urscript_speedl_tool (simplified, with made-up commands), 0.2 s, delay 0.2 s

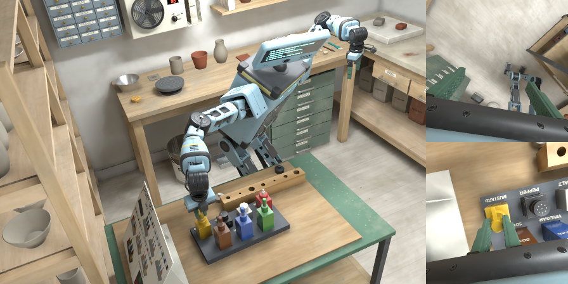R -162 1089 1051, -8 98 18, 91 0 41, 21. L 661 961 1885, 0 100 0, -60 0 -80, 110. Base. Camera 1238, -6 58 81, 99 10 0

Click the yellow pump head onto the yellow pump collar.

right: speedl(in_tool([0.015, 0.001, -0.051, 0.00, 0.00, 0.00]), a=5)
right: rq_move(255)
left: speedl(in_tool([0.000, 0.000, 0.000, 0.00, 0.00, 0.00]), a=5)
left: rq_move(0)
set_base([0.000, 0.000, 0.00])
